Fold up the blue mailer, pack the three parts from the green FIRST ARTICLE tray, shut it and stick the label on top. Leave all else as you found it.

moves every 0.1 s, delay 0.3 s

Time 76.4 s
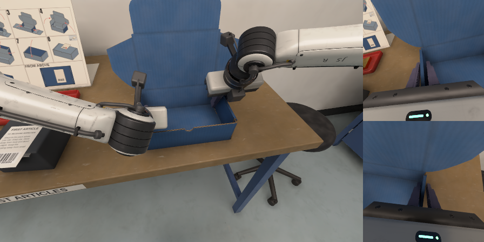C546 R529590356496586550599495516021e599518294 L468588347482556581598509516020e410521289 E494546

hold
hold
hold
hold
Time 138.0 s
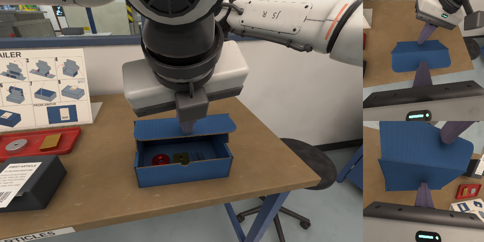C534 R498566347466594495407465487000e565510290 L503554316506584554598483514000e424497286 E502534

R500499496 L498517510
R500499496 L498513512
R501500496 L497512513
R501501495 L497511514
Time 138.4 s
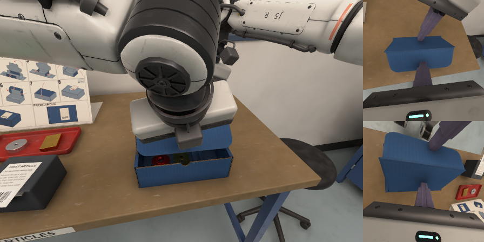C534 R498566346466594496407466487000e567510290 L502564319507584554597482514000e423502289 E502534

R501501495 L497510513
L498505509
R500500496
hold
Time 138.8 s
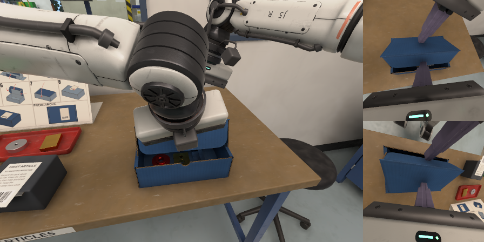C534 R498566345466594496407465487000e568509289 L501568324507584554597482514000e422505291 E502534

hold
R501504494 L500502499
R501508490 L501506496
R502509490499500499500 L501507496
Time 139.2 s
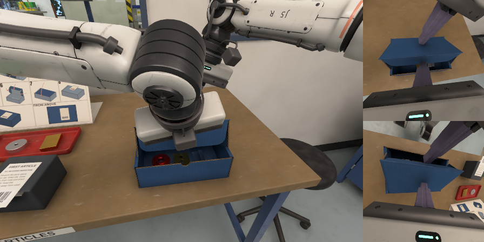C534 R498565345466594496407465487000e569509289 L501569324507584554597482514000e422506291 E502534

R501509491 L500507496
R501511492 L500507496e502499500
R501511492 L501506494e503497499
R501509493 L502499485
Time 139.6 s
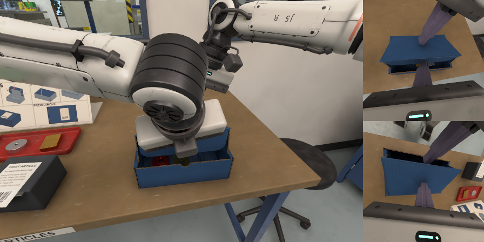C534 R499569342466594497407466487000e572509289 L502573321507584554597482514000e422506292 E502534

R501507494 L502491477
R500508495 L495487479
R500512496 L486486487500501500500
R500514496 L481486491
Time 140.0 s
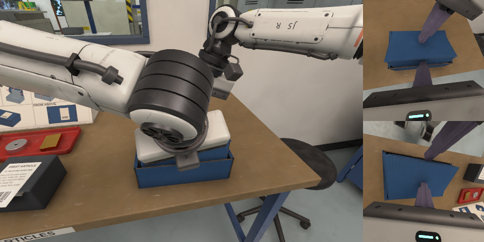C534 R499572340466594496407466487000e574509288 L502572315507584554597482514000e424504291 E502534

R500513497 L481485492
R500512497 L481486492
R500507498 L481486492
R500484499 L481486492
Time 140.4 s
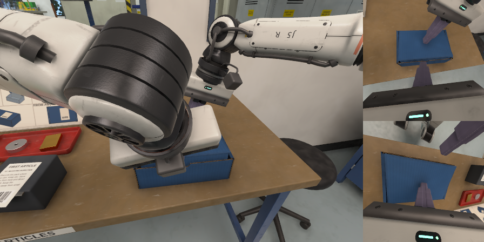C534 R499576339466594496407466487000e575511289 L495565310508583555597482513000e416502287 E502534

R500463499 L483487492
R499469500e494486495 L490492495
R500489500
hold
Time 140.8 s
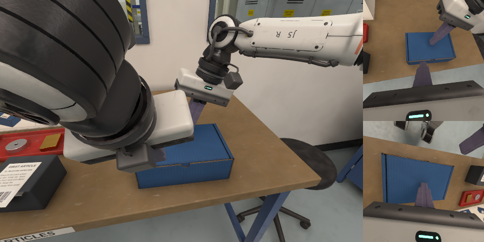C534 R499570339466594495407466487000e575509288 L487559307508583554597482513000e407501282 E502534

L500501500
B500500501
B501500507
B502500517
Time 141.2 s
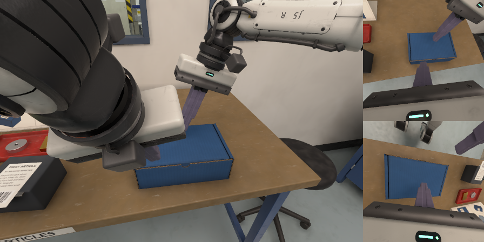C534 R499567339466594495407466487000e574507287 L486559306508584554598482513000e407501282 E502534

B503500529
R498500500 L499500500 B504500541
B505500551
L499500500 B506501560
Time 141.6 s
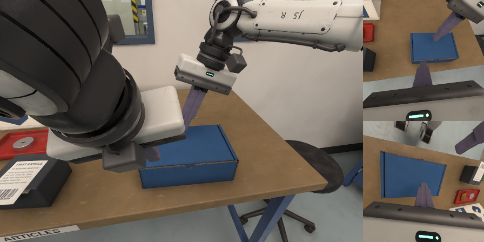C534 R499567339466594495407466487000e575507286 L486559306508584554598482513000e408501283 E502534

R499500500 B507501566
L499500500500499500500 B507500571
B507500574
B507501575
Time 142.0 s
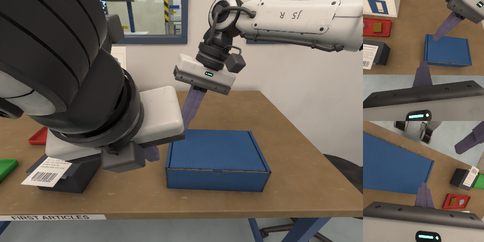C534 R499567339466594495407466487000e573507287 L486559306508584554598482513000e406501282 E502534

B507501574
B507500571
B507500565
B506500558
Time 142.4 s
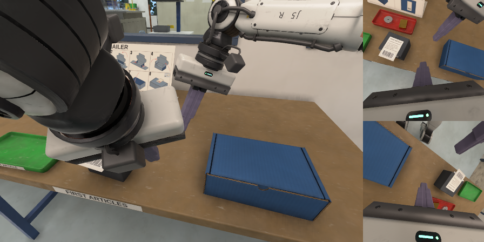C534 R499567339467594495407466487000e575507285 L486559306507584554597482514000e409501284 E502534

B505500549
B504500539
R501500500 L501500500 B503500528
B502500516
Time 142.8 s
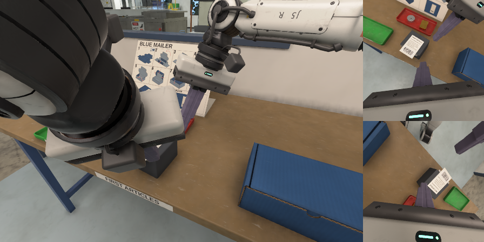C534 R499567339467594495407466487000e573507287 L486559306507584554597482514000e407501282 E502534

R502500500 L501500500500501501500 B498500504
B488501492
B474501481
B460501471
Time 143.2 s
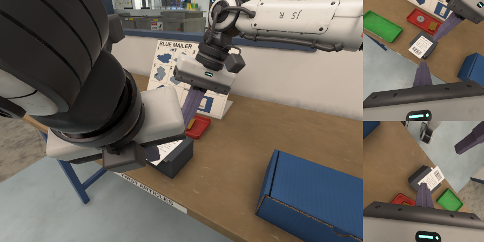C534 R499567338467594495407466487000e574507287 L486559306507584554598483513000e407501282 E502534

L501499498 B450501464
R501499499 L501499499 B444502460
B443502460
B446502462
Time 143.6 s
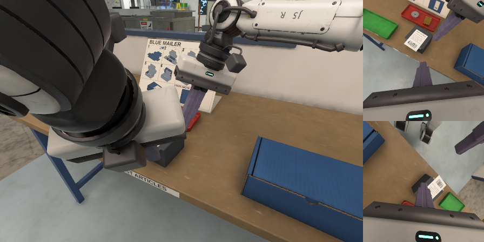C534 R499567339466594495407466487000e574507287 L486559306507584554598483513000e407501282 E502534

B454501467
B466501475
B481501486
R499501502
